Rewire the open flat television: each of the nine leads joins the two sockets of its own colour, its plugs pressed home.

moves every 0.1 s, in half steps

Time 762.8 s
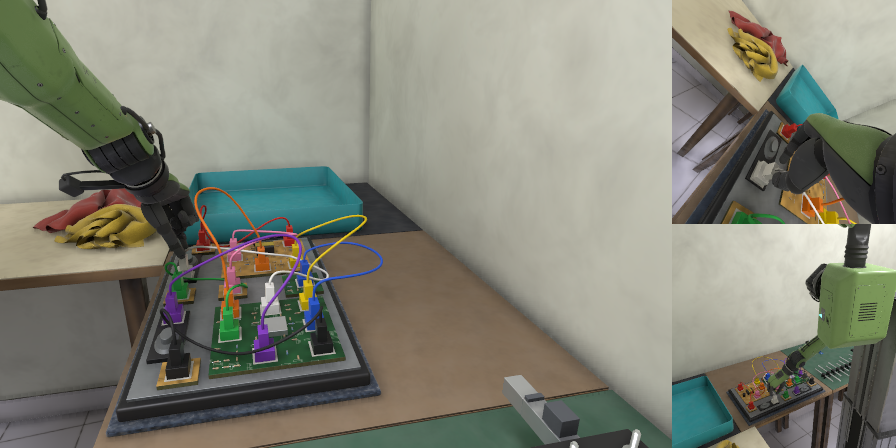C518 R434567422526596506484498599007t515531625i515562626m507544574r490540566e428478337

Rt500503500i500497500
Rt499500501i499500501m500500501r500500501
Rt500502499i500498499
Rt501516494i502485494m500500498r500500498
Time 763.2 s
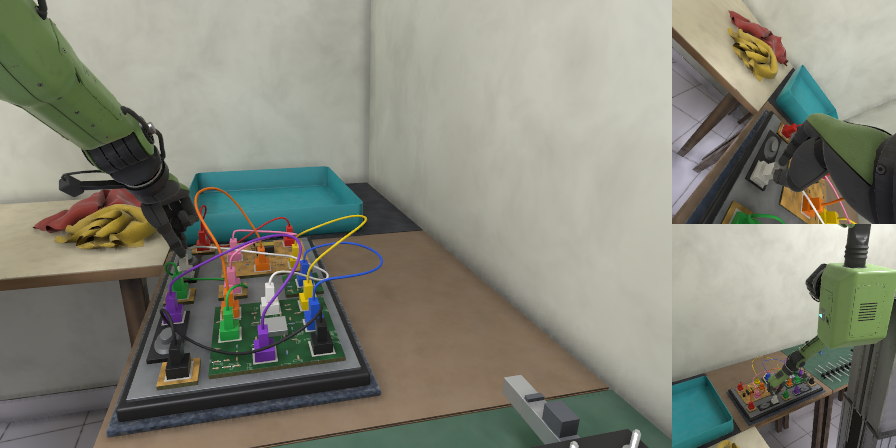C518 R434567422526596506484498599000t515536624i516558625m506544574r490541566e428478337

Rt500501500i500499500m499500500r500499500
Rt500509497i501492497m500500499r500500499
Rt501507498i501494498m500500497r500500497
Rt501513495i502489495
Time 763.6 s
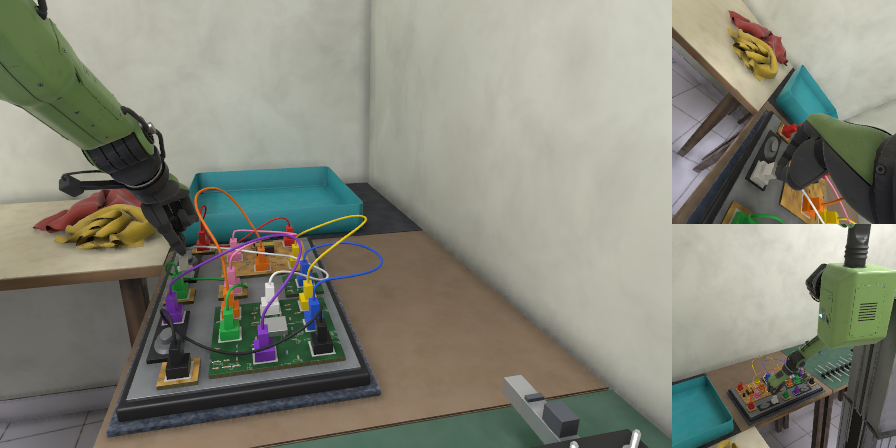C518 R434567422526596506484498599000t515541622i517552623m506544572r490540565e428478337

Rt503522489i504480489m500500497r500500497
Rt500495502i499507502m500499500r500500499
Rt501500501i500502501m500500504r500500503
Rt501510496i501491496m500500501r500500501
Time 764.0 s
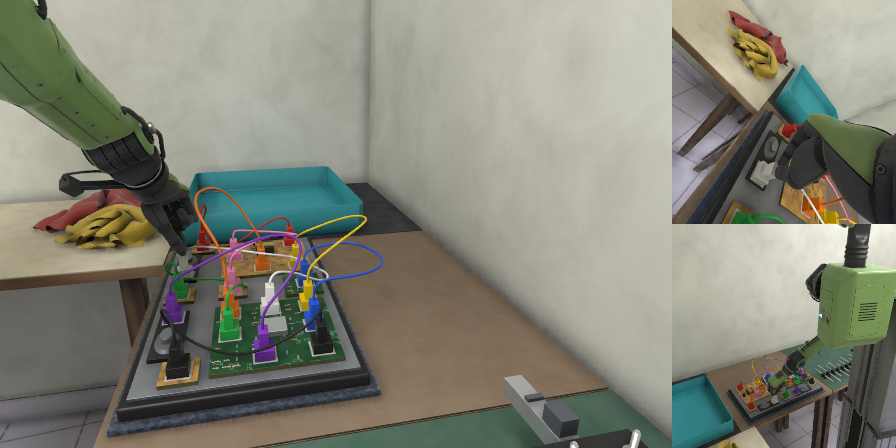C518 R434567422526596506484498599000t515541623i517555624m506543571r490540563e428478337

Rt500496501i499504501r500500501
R500502500t500501500i500501501m500500501r500500502
R500504500t501509497i501493498m500500499r499500500
R500506500t502519492i503483492m500500497r500500497
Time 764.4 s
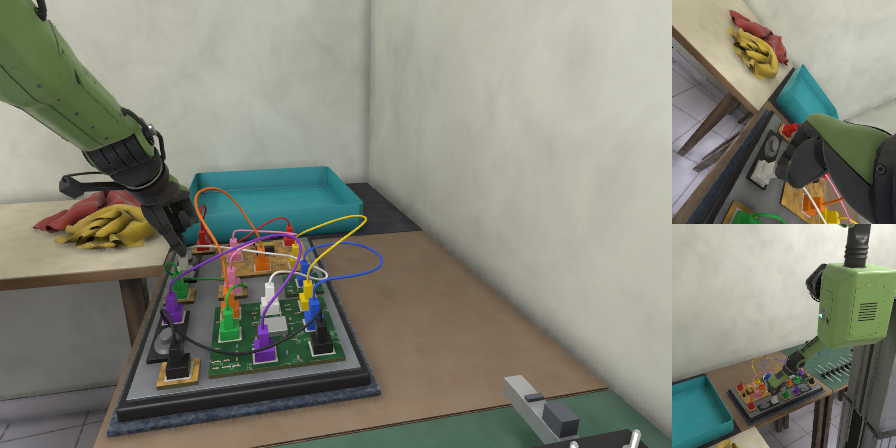C518 R434568422526596506484498599000t515542623i517554624m506544572r490540565e428478337

R500506498500500500500t501514495i502487495r500500497
R501506496t501507498i501495498m500500497r500500497
R503508494i501495498m500500497r500500497
R503510494t501502500i500499500m500500497
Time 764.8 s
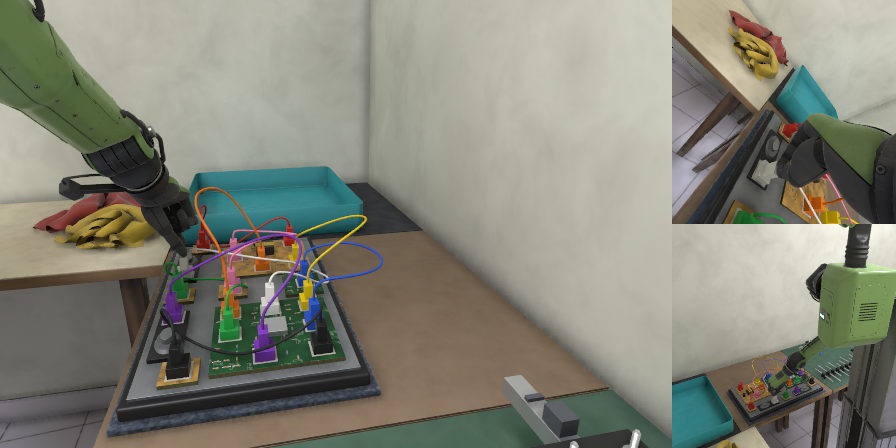C518 R434568422526596507484497599000t514544623i517553624m506544568r490541560e428478337

R503512492t502501500i500500501m500500497r500501497
R505514493i500499500
Ri500501500r500501499
R508518489t502500500m500500501r500500501
